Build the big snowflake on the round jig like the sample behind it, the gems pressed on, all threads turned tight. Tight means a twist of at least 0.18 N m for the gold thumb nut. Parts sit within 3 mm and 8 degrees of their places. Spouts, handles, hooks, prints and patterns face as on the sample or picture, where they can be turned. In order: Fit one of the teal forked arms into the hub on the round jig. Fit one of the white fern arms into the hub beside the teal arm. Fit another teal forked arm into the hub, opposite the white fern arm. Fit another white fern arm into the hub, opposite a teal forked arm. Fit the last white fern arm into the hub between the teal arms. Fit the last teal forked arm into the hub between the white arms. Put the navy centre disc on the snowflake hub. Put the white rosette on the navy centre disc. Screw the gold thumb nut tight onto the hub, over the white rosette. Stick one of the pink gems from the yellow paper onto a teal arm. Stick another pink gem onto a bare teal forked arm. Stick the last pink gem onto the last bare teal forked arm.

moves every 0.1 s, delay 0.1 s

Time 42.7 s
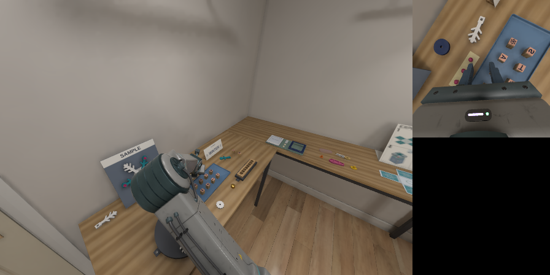C532 R485658406501586551599505490036e472564302 E499531

R505502538490516501500
R504502538490516502500
R504501538491516502500
R503502538491516502500
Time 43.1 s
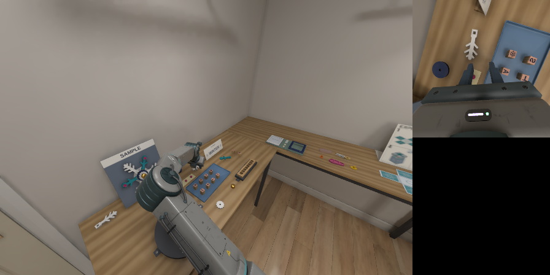C532 R487659420509591539595504470036e470578313 E499531

R503505537491516502500
R502510532492514502500
R501515521495509502500
R500516511497504501500
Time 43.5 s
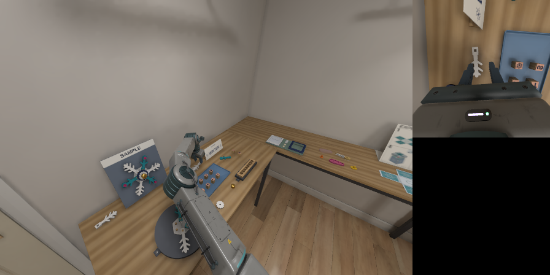C532 R488662436515596523585499447036e483598336 E499531

R498510504
hold
R499499500501500501500
hold
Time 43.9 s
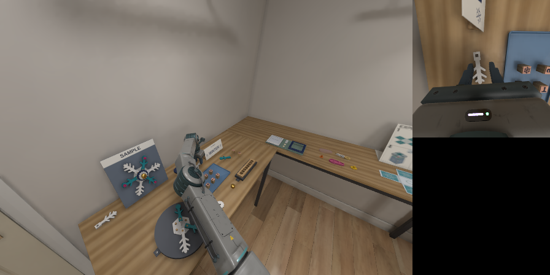C532 R488666438515597521584499446036e485600338 E499531

hold
R500507505
R500514510
R501519512500499499500
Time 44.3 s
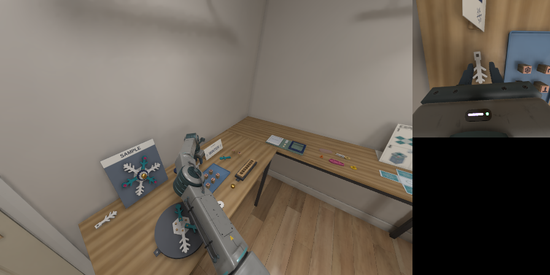C532 R488666439514597521584500446036e485601338 E499531

R500517509
R500514506
R500511504
R500507502
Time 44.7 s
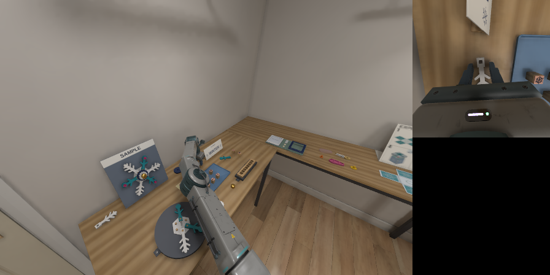C532 R488674443515597521584499446036e490609343 E499531

hold
hold
R500501500500500501464
hold
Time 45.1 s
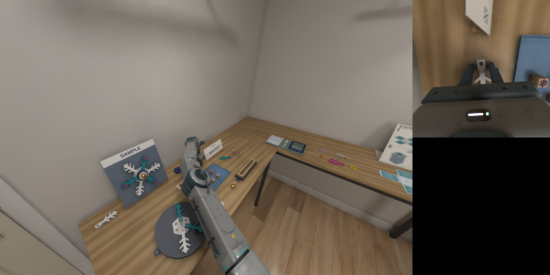C532 R488675443515597522584499446035e490609343 E499531

hold
hold
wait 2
R501489500
R501476498
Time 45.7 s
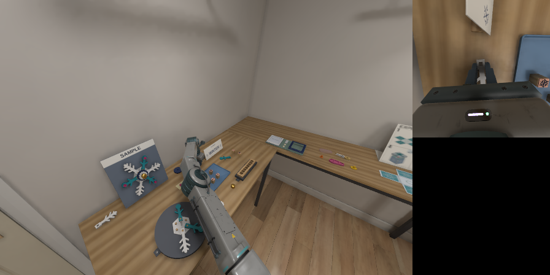C532 R488675443514597521584500446017e490609343 E499531

R499462492500502500500
R496460483500506499500
R492471467500512499500
R489487452500516500500
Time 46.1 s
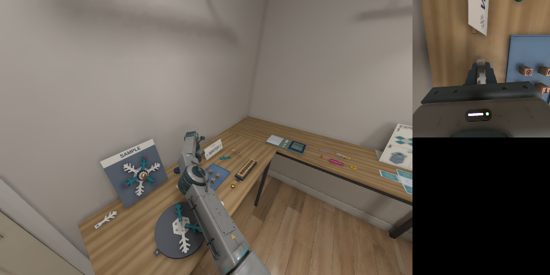C532 R487660438516597521581500442017e483598336 E499531

R487497443500518500500
R488500442499519499500
R488501443499520499500
R488501443499520499500
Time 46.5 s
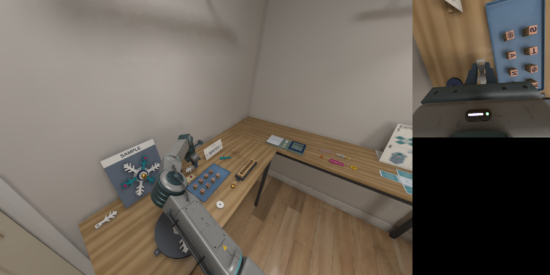C532 R482659415520597516563500423017e466590316 E499531

R488500443500520500500
R487500443500519500500
R487500443499519500500
R487501443499520499500
